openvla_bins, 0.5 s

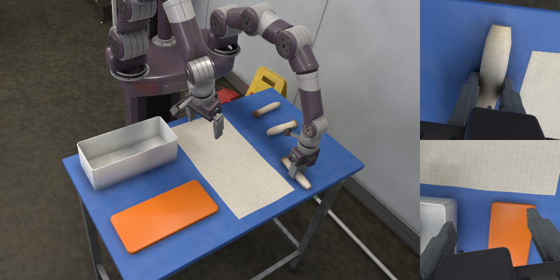R -14 -45 1139, 5 58 81, 75 52 -41, 94. L 313 116 1373, -11 71 69, -87 27 -42, 30. Base. Camera 1016, 11 -72 -69

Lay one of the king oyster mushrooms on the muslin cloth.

128 128 128 128 128 128 255 122 108 110 128 128 128 77 128 128 128
